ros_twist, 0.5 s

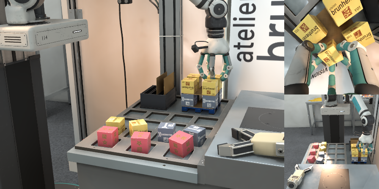R 644 331 119, 1 -1 -100, -4 100 -1, 51, tips 0 -34 147, 31 -10 147, 19 28 147, -18 27 146, -31 -10 147. Base. Camera 978 -974 446, -43 86 -28, 90 43 -4

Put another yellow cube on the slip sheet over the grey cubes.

twist: {linear: {x: -0.015, y: -0.005, z: 0.064}, angular: {x: 0.01, y: -0.07, z: -0.02}}
gripper: {position: 0.074}
thumb: {thumb_x: 0.000, thumb_y: -0.027, thumb_z: 0.000}
index: {index_x: 0.025, index_y: -0.008, index_z: 0.001}
middle: {middle_x: 0.015, middle_y: 0.022, middle_z: 0.000}
ring: {ring_x: -0.017, ring_y: 0.021, ring_z: 0.000}
little: {little_x: -0.026, little_y: -0.008, little_z: 0.001}
cmd_vel: {linear: {x: 0.000, y: 0.000}, angular: {z: 0.000}}
